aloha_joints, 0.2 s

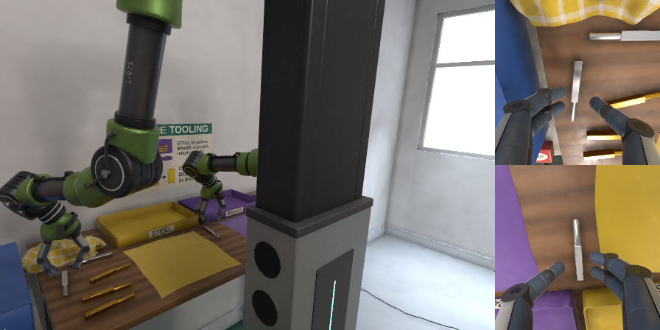R joints -19 3 79 -37 -97 -68, 451 -161 901, 0 0 -100, 4 100 0, 34, tips 0 -26 146, 12 25 147, -12 25 147. L joints 27 5 75 32 -105 55, 428 335 892, 0 0 -100, -16 -99 0, 33, tips 0 26 145, 12 -25 146, -12 -25 146. Torso joints 839. Base. Camera -428 457 1344, 73 -66 -21, -66 -75 4
[0.474, 0.088, 1.316, 0.563, -1.824, 0.960, 0.26, 0.000, 0.026, 0.145, 0.012, -0.025, 0.146, -0.012, -0.025, 0.146, -0.336, 0.059, 1.375, -0.645, -1.701, -1.191, 0.27, 0.000, -0.026, 0.146, 0.012, 0.025, 0.147, -0.012, 0.025, 0.147, 0.839, 0.000, 0.000, 0.000]

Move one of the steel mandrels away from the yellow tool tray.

[0.480, 0.106, 1.252, 0.553, -1.786, 0.927, 0.26, 0.000, 0.026, 0.145, 0.012, -0.025, 0.147, -0.012, -0.025, 0.147, -0.335, 0.085, 1.278, -0.642, -1.640, -1.148, 0.27, 0.000, -0.027, 0.146, 0.012, 0.025, 0.147, -0.012, 0.025, 0.147, 0.839, 0.000, 0.000, 0.000]
